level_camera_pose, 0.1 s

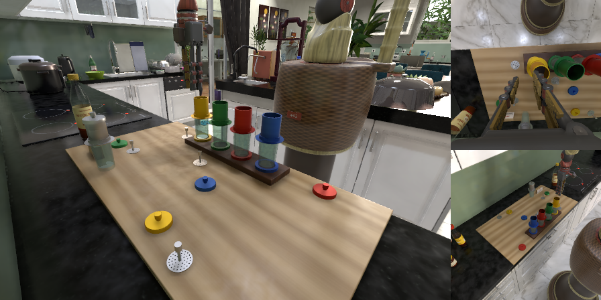R -114 114 768, 1 100 -1, 69 -1 -72, 34. Camera 341, 0 43 90, 100 -1 0
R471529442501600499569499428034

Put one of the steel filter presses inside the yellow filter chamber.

R466532447500600500570500428028
